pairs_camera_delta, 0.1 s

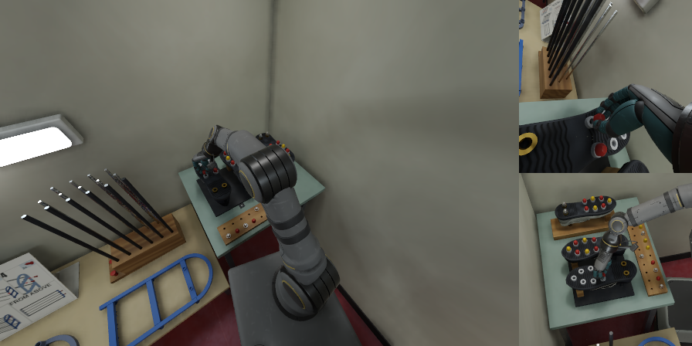R -231 -9 725, 0 66 75, -95 -23 21, 10, tips 13 28 104, 21 50 105, 6 51 105. Base. Camera 1490, 0 -66 -75

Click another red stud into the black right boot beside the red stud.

position x=+0 y=+3 z=+3 rotation rx=+0.0 ry=+0.0 rz=+0.0 grip=-10 thumb thumb_x=+1 thumb_y=+11 thumb_z=-3 index index_x=-1 index_y=-5 index_z=-2 middle middle_x=+0 middle_y=-5 middle_z=-2
